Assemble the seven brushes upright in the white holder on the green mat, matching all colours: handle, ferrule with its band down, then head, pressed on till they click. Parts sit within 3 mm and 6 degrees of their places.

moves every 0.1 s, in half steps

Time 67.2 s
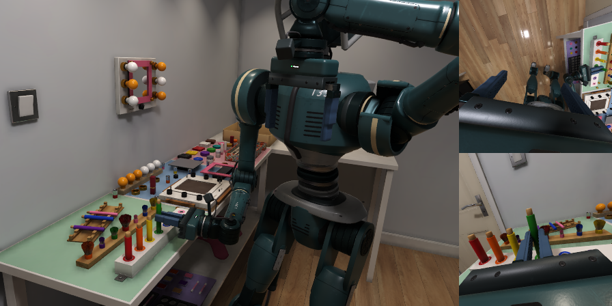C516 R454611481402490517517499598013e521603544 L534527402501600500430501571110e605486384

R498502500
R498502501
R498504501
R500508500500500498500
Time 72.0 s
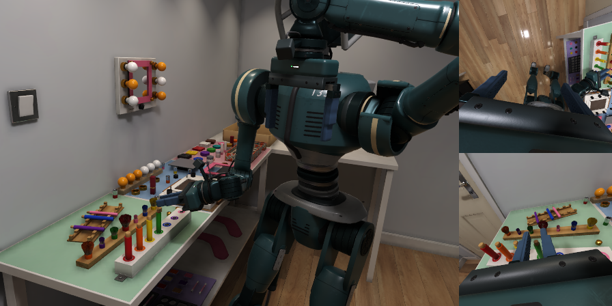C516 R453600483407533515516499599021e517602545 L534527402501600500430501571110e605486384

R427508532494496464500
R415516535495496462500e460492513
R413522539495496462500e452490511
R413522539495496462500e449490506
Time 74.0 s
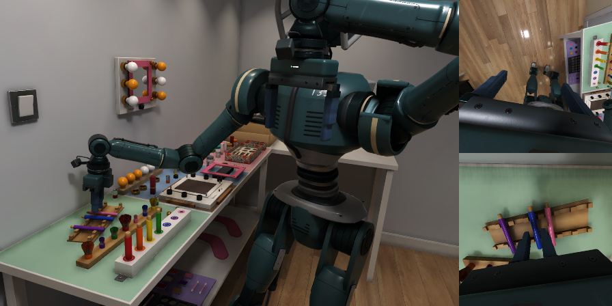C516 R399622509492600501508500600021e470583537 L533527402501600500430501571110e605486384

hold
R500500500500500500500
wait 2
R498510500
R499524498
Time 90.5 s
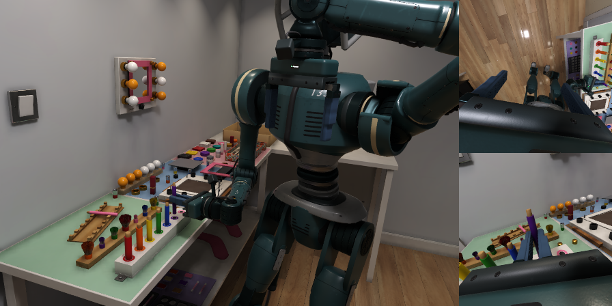C516 R461606505415505553553500585011e522601550 L533527402501600500430501571110e605486384

R503522497
R500518498
R500518500
R500520502
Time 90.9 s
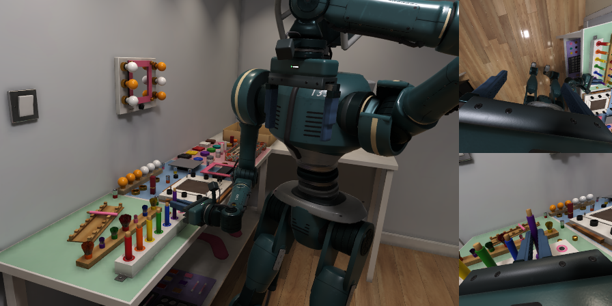C516 R462610505415502553553499585011e522601549 L533527402501600500430501571110e605486384

R502514500
hold
hold
R500518498e488500497
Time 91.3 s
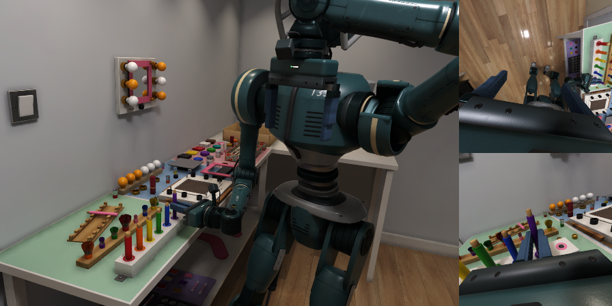C516 R462612505415502553553499585011e522601549 L533527402501600500430501571110e605486384

R500536498e489502495
R500534500e495502495
R500520500
R500508500
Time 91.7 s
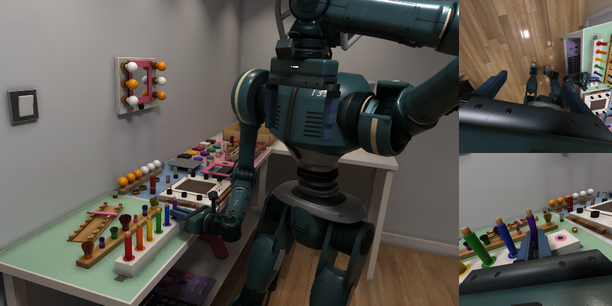C516 R462618505415502553553499585011e521602548 L534527402501600500430501571110e605486384

R500504498500500500510
R500502498500500500508
R500502500
hold
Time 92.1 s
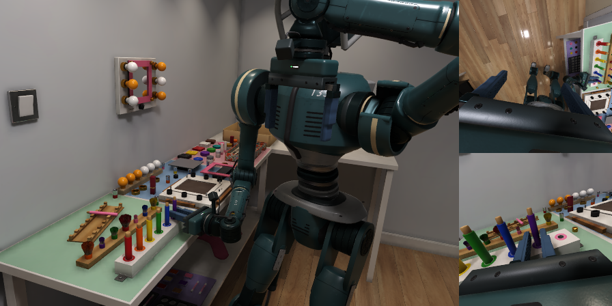C516 R462618505415502553553499585019e521602548 L533527402501600500430501571110e605486384

R500496500
R500482500497500495500
R500462500494500490500
R500436500491500486500
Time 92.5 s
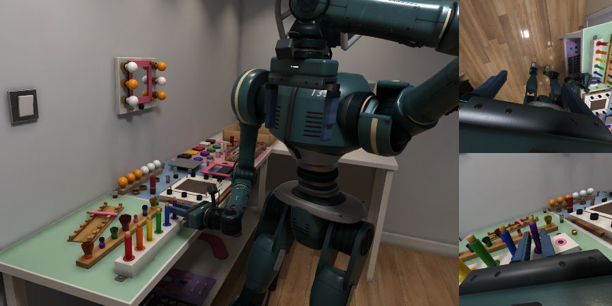C516 R462613505415507553553499585019e521602549 L533527402501600500430501571110e605486384

R500416500488500481500
R500414500486500474500e512502493
R496426501483498469500e515504479
R477444503481496467500e522506470
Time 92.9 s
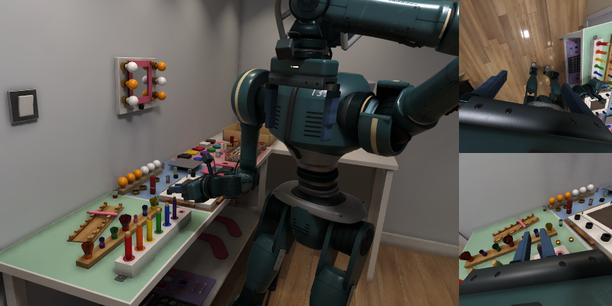C516 R461598505418527551552499585019e523602548 L534527402501600500430501571110e605486384

R453464507483492467500e525506463
R425486513487486468500e527504457
R406502516489482471500e513504454
R397512518489480471500e476504461
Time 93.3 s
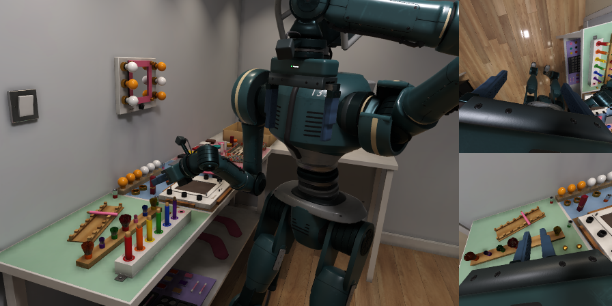C516 R445594508424553538543496590019e527603539 L534527402501600500430501571110e605486384

R392516519489480469500
R392516519489480469500
R392514519489480469500
R399514519490480467500
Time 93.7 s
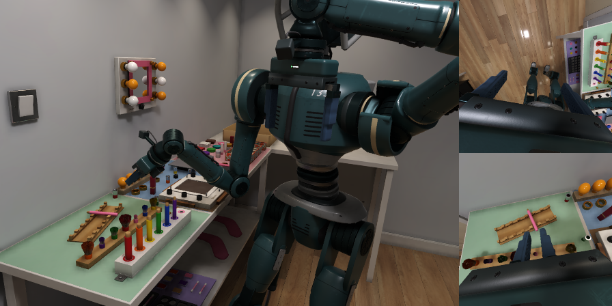C516 R423597513434572523529496596019e512603534 L534527402501600500430501571110e605486384

R406514516490480467500
R418514515488480466500
R429516512489480471500
R432522510493482480500
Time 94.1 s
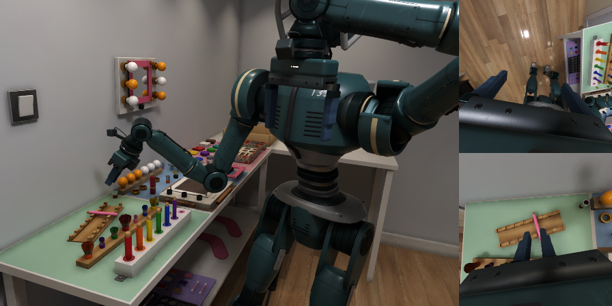C516 R406601516450586508514499599019e493598531 L533527402501600500430501571110e605486384

R434530509497486489500
R460544505496492491500e475488519
R490556500497496485500e491494520
R506556499498498475500e486492509
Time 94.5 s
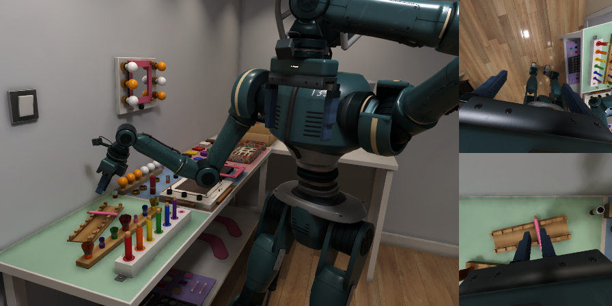C516 R400611517459591504509500600019e486595534 L533527402501600500430501571110e605486384

R504550499498498467500
R500546502499500463500
R498542501498500465500
R500534502496500472500
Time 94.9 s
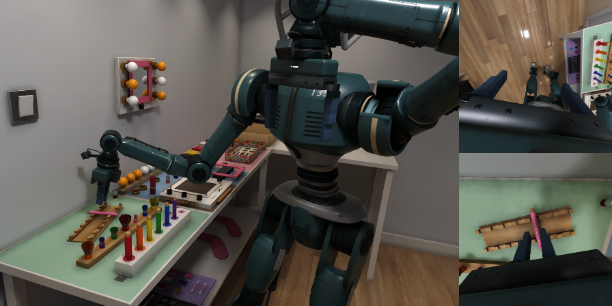C516 R400620517484599502508500600019e479590532 L533527402501600500430501571110e605486384

R500524502498500481500
R500512500498500489500
hold
hold
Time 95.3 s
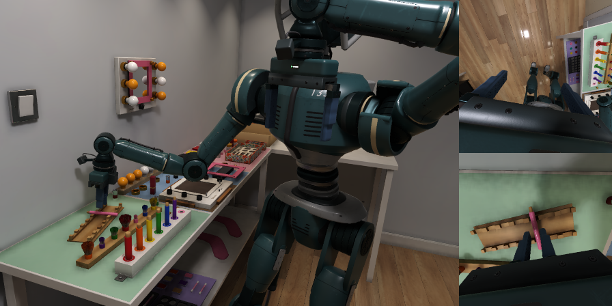C516 R400622517490600501509500600019e476588531 L533527402501600500430501571110e605486384

hold
hold
R500512502
R500524502501498502500
R500538500
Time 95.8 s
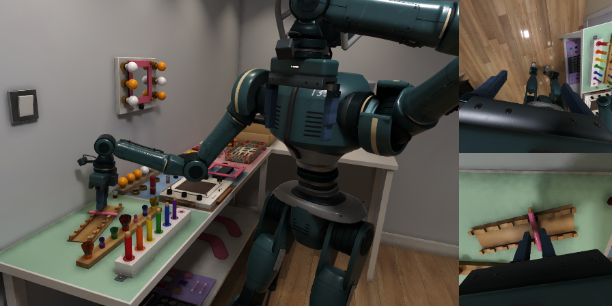C516 R399624517490599501509500600019e476589531 L534527402501600500430501571110e605486384

R500542498
R500532500
R500516500
hold
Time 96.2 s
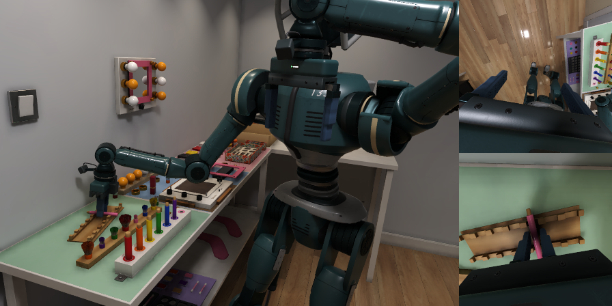C516 R399631517489599501508500600019e478590531 L533527402501600500430501571110e605486384

hold
R500500500500500500481
hold
hold
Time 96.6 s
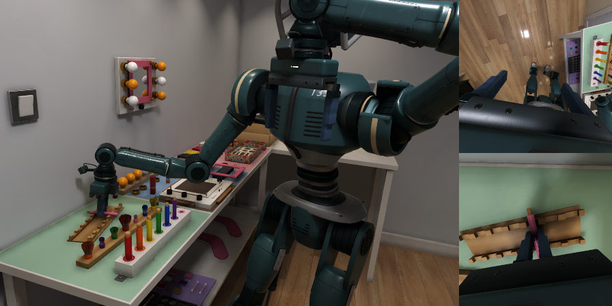C516 R399631517489599501508500600011e478590531 L533527402501600500430501571110e605486384

hold
hold
hold
R500486500501500506500
R500470498501500515500
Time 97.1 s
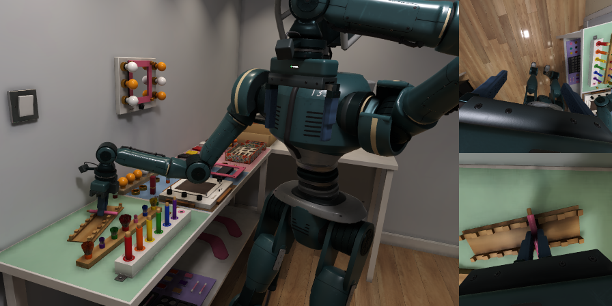C516 R399629517486599501508500600010e478590531 L533527402501600500430501571110e605486384

R502450499501500523500
R502434499503502532500
R503424497504502536500
R503422497503500538500
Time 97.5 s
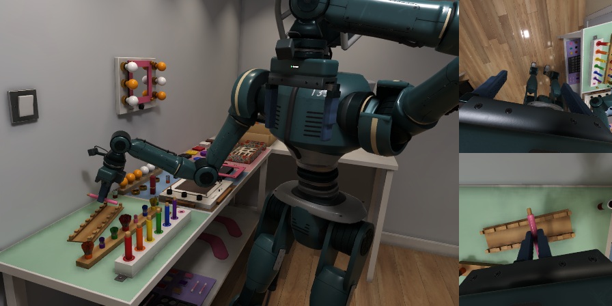C516 R400617517467594503508499600010e485594534 L534527402501600500430501571110e605486384

R500424500503500540500
R498432501503502540500
R495446503503504538500
R495454503505506538500
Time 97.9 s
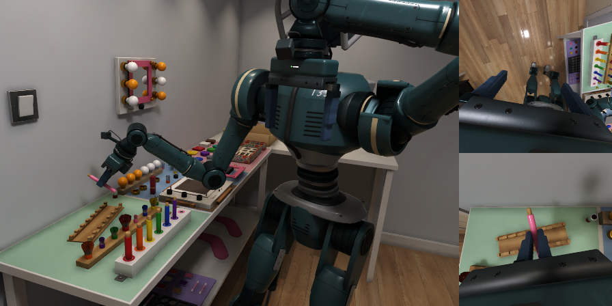C516 R399602517439579507510499600010e491597536 L533527402501600500430501571110e605486384

R495458505505506540500
R493458504505506540500
R493458504505506540500
R494458507505506538500
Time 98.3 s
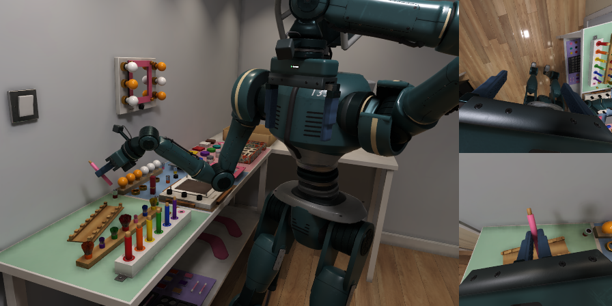C516 R398593518420558512514499599010e499599539 L533527402501600500430501571110e605486384

R496460507503506538500
R495460505504506536500
R497468503504504528500
R500478502502502519500
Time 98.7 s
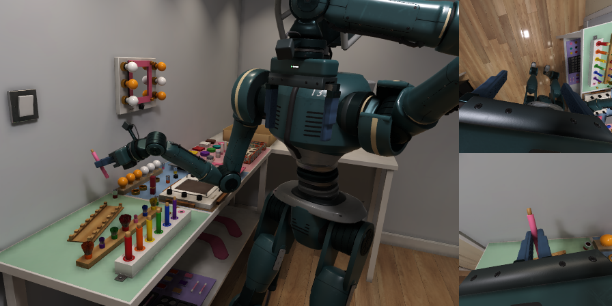C516 R398585519409538516517499598010e505601540 L533527402501600500430501571110e605486384

R500490502502502511500
R500496500
R500500500500500500500
hold
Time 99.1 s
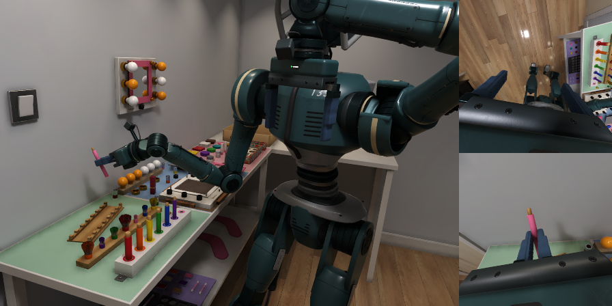C516 R398584519408535517518500598010e506601540 L533527402501600500430501571110e605486384

hold
B499500501
B492499509
R500500500 B478497524
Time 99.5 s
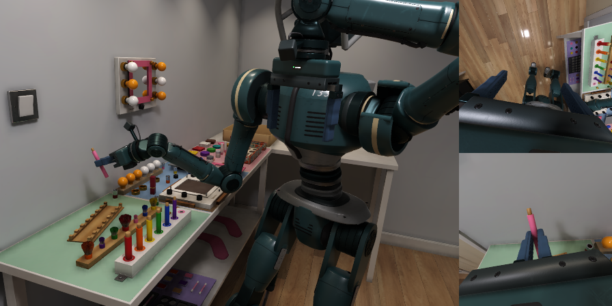C516 R398585517408536515516500599010e506601541 L536528403501600500429501570110e606486385

B462494542
B450491555
B443490562
B442490563
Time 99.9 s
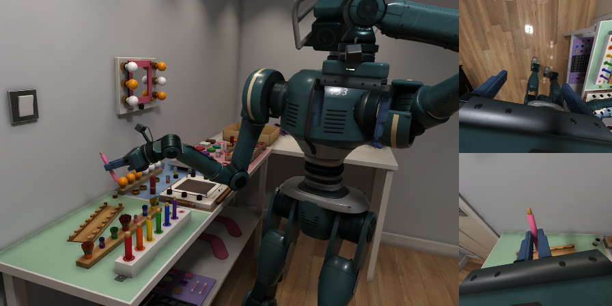C516 R408584508407536503503500600010e512601547 L560527414501600500420501560110e633486407

B447491558
B456492549
B471495532
B487498514
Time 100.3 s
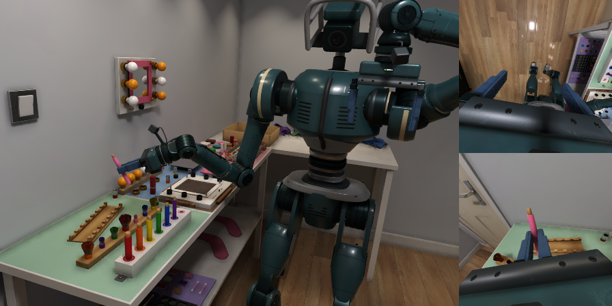C516 R420584501407536489488500599010e517601554 L584527431500600499412501547110e657486433

hold
hold
hold
hold
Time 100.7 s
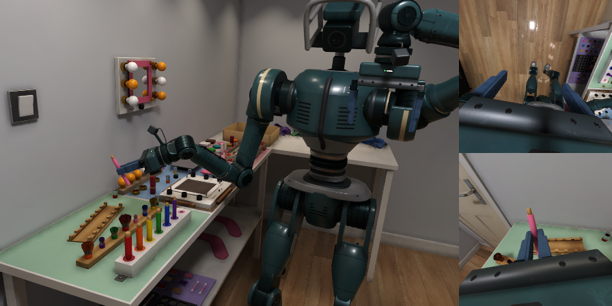C516 R419584501407536489488500599010e517601554 L584527430501600500412501547110e657486433

hold
hold
R518504504500506498500
R541508510499512494500
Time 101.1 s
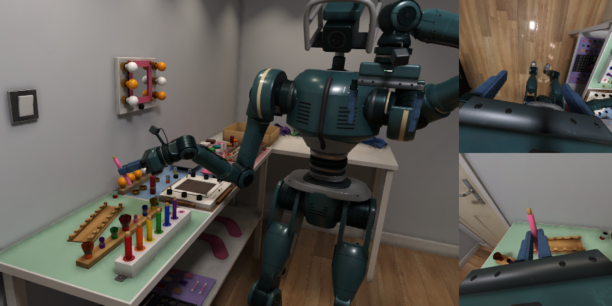C516 R422585501407537491491500600010e518601553 L584527430501600500412501547110e657486433

R570514515498520491500
R590518520499528487500
R605520523497534485500e579506470
R611520525497536485500e562502488
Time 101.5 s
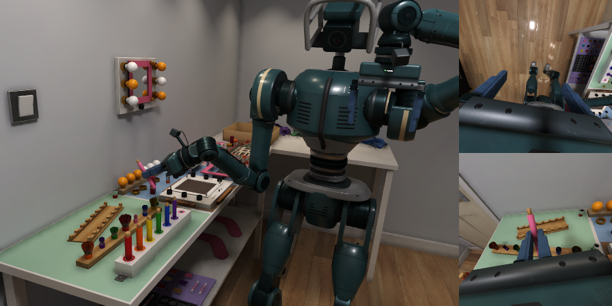C516 R441588506411545509511502599010e532603548 L584527430501600500412501547110e657486433

R613522527497536485500e544500504
R613522527498536483500e524500512
R611522525499534485500e509500514
R605520523499532485500e506500510
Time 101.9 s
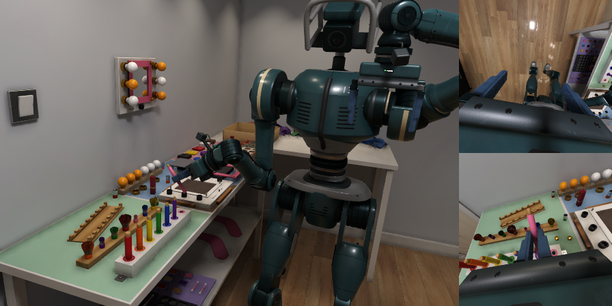C516 R462592510419552526532502595010e538603550 L584527430501600500412501547110e657486433

R584516518499526487500e501500506
R559512512500520492500e493500502
R529508507e491500502
R510504502500504498500e496500501
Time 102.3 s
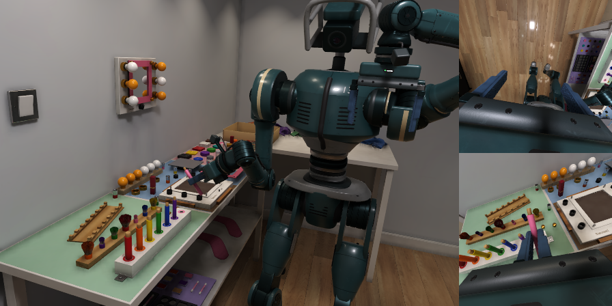C516 R475595513427557537545500589010e538603551 L584527430501600500412501547110e657486433

R500500500
hold
hold
R500500500
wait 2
R493504504503500505500e506500508
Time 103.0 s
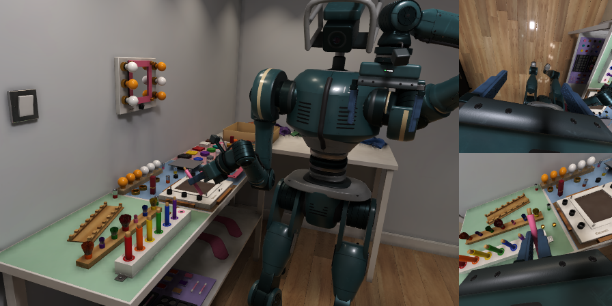C516 R475595513427557537545500589010e538603551 L584527430501600500412501547110e657486433

R484508508505500512500e512500517
R474514512509500521500e518498527
R467518517512500528500e521496532
R465522518515500532500e518496535
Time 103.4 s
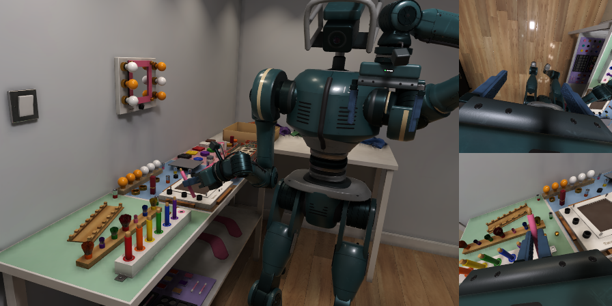C516 R469598516419542541545500589010e541603556 L584527430501600500412501547110e657486433

R465522518516500535500e501498537
R470522515516500535500
R476520513515500530500
R486516507513500524500
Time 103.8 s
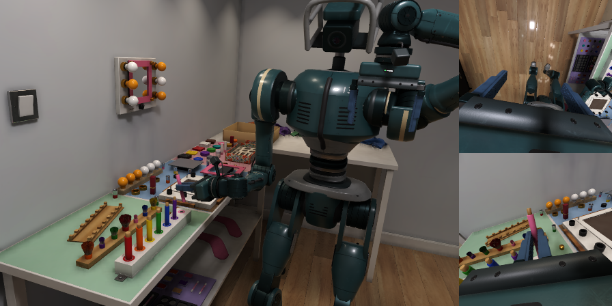C516 R464602519412517545545500589010e540602563 L584527430501600500412501547110e657486433

R493510502508500516500
R500506500504500509500
R500502500
hold
hold
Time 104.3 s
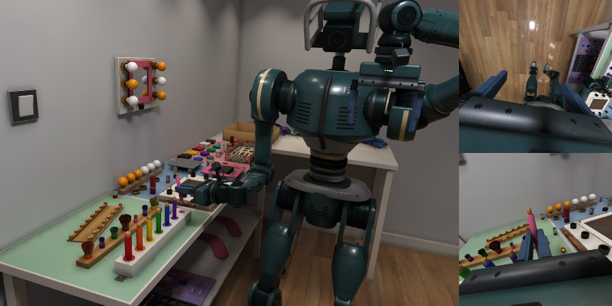C516 R463603519411510545545500589010e538602564 L584527430501600500412501547110e657486433

hold
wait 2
R505510497505500512500
R510520494511500521500
R512524493514500526500
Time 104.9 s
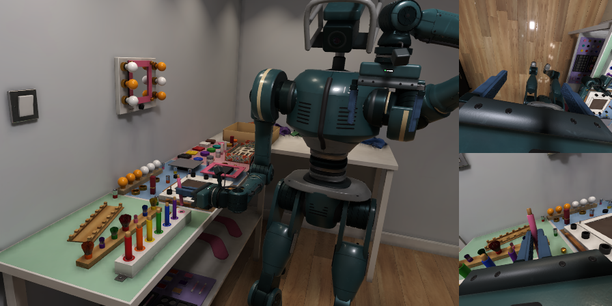C516 R464605518411502545545500589010e538602564 L584527430501600500412501547110e657486433

R510524494513500524500e501500488
R505522495507500514500e512500486
R502520499503500505500e515500487
R500518500e510502492
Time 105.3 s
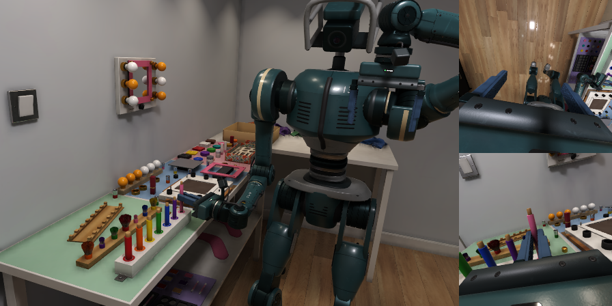C516 R465609517411489545545500589010e539602562 L584527430501600500412501547110e657486433

R500520500
R500514500
hold
hold
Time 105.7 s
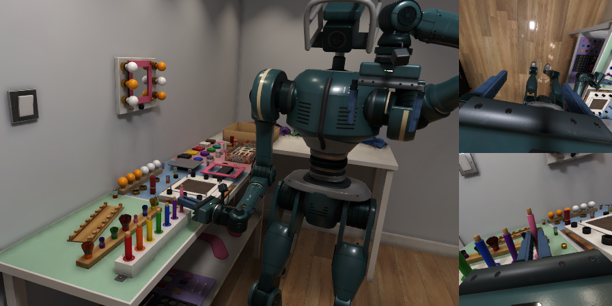C516 R465612517411489545545500589010e540602561 L584527430501600500412501547110e657486433

R500518500
R500534500
R500534500
R500522500
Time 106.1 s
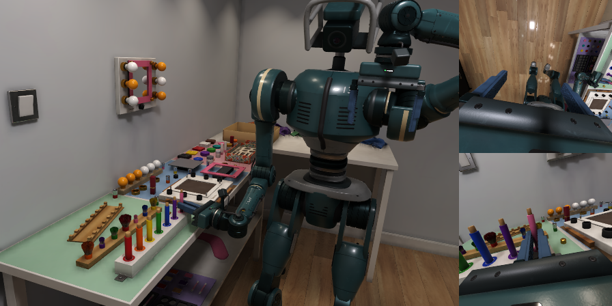C516 R465616517411489545545499589010e539603560 L584527430501600500412501547110e657486433

hold
R500504500498502500510
R500504500499502498508
hold
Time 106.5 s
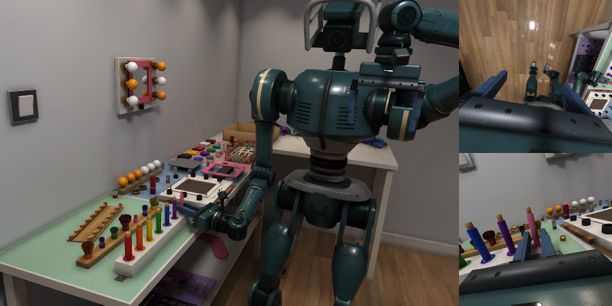C516 R465618517412489545546500589018e539603559 L584527430501600500412501547110e657486433

hold
R502496499
R509484496
R518466492
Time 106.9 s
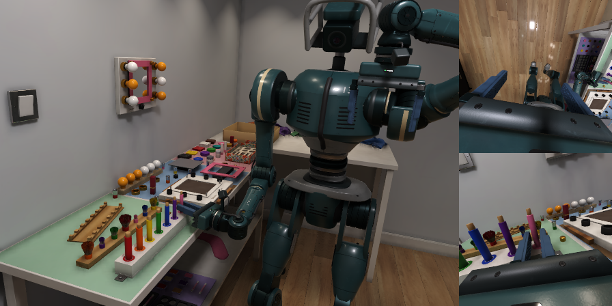C516 R466617517411490545546500589018e540603559 L584527430501600500412501547110e657486433

R523444489498498493500e510498511
R521428489493498486500e505498512
R514420493487500476500e500498508
R504422499485500470512e503500495
